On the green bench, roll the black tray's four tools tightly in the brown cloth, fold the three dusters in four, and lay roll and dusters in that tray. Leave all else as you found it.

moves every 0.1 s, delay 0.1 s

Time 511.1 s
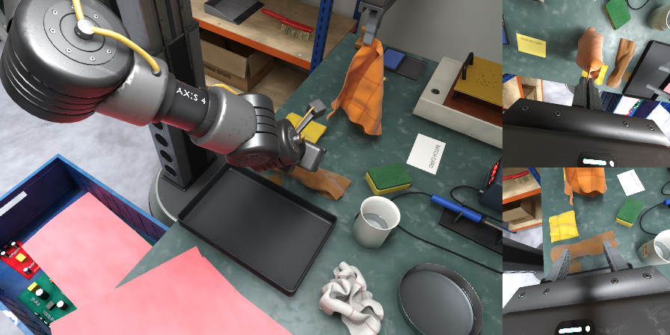C552 R528638376541571558582500443060e453547326 L563604424500600500442500419002e591508470

L499497499
hold
hold
hold
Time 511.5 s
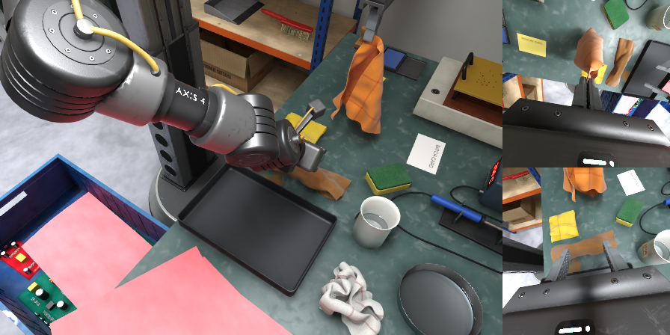C552 R528638376541571558582500442060e453546326 L562603424500600500442500419002e591507470

hold
hold
hold
hold
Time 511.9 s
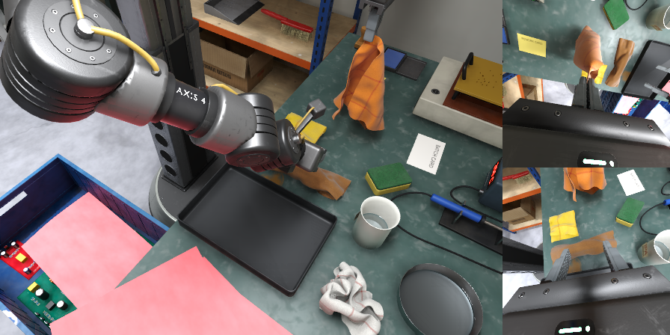C552 R528638376541571558582500442060e453546326 L562603424500600500442500419002e591507470

hold
hold
hold
hold
